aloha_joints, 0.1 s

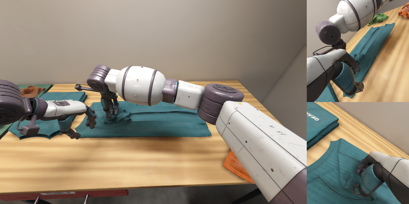R joints 104 5 -83 84 57 -90 77, 704 229 860, -34 0 -94, 94 -1 -34, 41, tips 21 27 154, 30 89 155, 6 88 155. L joints 80 84 -54 138 69 -57 27, 534 275 958, 0 0 -100, -86 52 0, 39, tips 21 -28 153, 30 -88 155, 6 -88 154. Torso joints 412. Base. Head 0 41. Camera 229 0 1371, 75 0 -66, 0 -100 0
[1.395, 1.467, -0.947, 2.414, 1.208, -0.986, 0.464, 0.33, 0.021, -0.028, 0.153, 0.030, -0.088, 0.155, 0.006, -0.088, 0.154, 1.811, 0.084, -1.449, 1.464, 0.998, -1.571, 1.351, 0.35, 0.021, 0.027, 0.154, 0.030, 0.089, 0.155, 0.006, 0.088, 0.155, 0.412, 0.000, 0.000, 0.000, -0.001, 0.722]

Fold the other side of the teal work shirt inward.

[1.395, 1.467, -0.947, 2.414, 1.208, -0.986, 0.464, 0.33, 0.021, -0.028, 0.153, 0.030, -0.088, 0.155, 0.006, -0.088, 0.154, 1.809, 0.085, -1.450, 1.465, 0.997, -1.570, 1.351, 0.27, 0.021, 0.032, 0.154, 0.030, 0.084, 0.155, 0.006, 0.083, 0.155, 0.412, 0.000, 0.000, 0.000, -0.004, 0.721]
